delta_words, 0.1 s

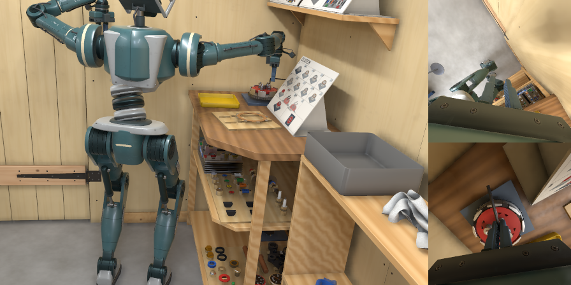R 334 424 2114, 1 100 0, -18 0 -98, 4. L -516 270 2045, -1 100 0, 66 0 75, 20. Base. Camera 1388, 3 35 94, 100 -7 0

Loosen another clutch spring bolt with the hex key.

R left 3 up 14 away 2 cw 6 close 3 L right 0 B500500500
